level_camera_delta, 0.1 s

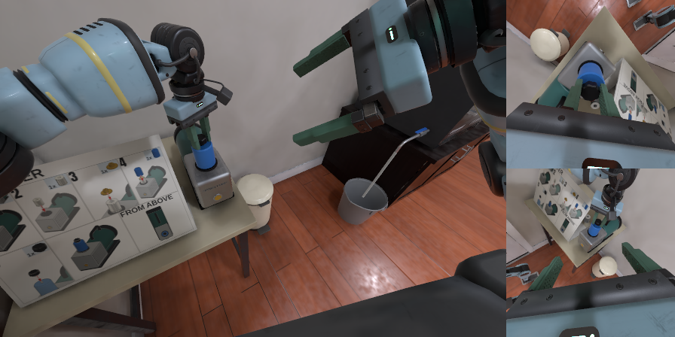R 71 119 249, -68 64 35, 8 -42 91, 110. L -136 296 388, 0 100 0, -53 0 -85, 31. Base. Head -12 46. Camera 1303, 0 72 69, 100 0 0

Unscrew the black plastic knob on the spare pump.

R499500500 L498499500500444500490 B500500500 E500499
